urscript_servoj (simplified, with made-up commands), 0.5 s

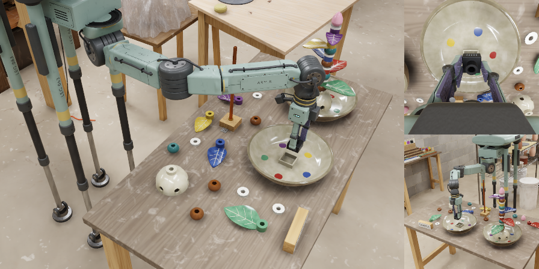R joints 19 98 -91 57 97 -93 39, 879 114 123, 0 0 -100, 0 -100 0, 39. Torso joints 597. Base. Camera 1155 -851 998, -40 63 -67, 84 55 0
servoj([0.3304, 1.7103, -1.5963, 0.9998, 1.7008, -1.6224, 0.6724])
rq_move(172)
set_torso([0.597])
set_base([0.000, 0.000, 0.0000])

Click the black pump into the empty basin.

servoj([0.3600, 1.6703, -1.6032, 1.0752, 1.6726, -1.5871, 0.7161])
rq_move(196)
